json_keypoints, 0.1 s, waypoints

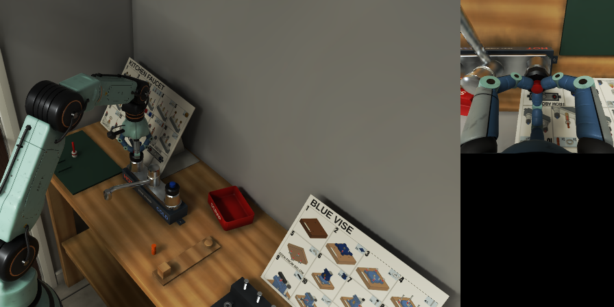R 484 180 127, 0 -1 -100, 53 85 -1, 14, tips 0 -15 132, 13 7 132, -13 7 132. Base. Camera -189 -810 1125, 59 50 -63, 71 -70 11
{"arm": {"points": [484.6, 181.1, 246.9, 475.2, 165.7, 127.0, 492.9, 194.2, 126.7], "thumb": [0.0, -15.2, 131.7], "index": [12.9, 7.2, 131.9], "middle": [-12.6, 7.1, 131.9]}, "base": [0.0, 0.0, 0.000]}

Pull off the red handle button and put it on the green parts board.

{"arm": {"points": [484.4, 180.8, 247.5, 478.6, 171.0, 127.6, 489.3, 188.5, 127.4], "thumb": [0.0, -1.1, 121.6], "index": [-6.3, -4.2, 114.9], "middle": [6.6, -3.4, 114.9]}, "base": [0.3, -0.2, 0.000]}
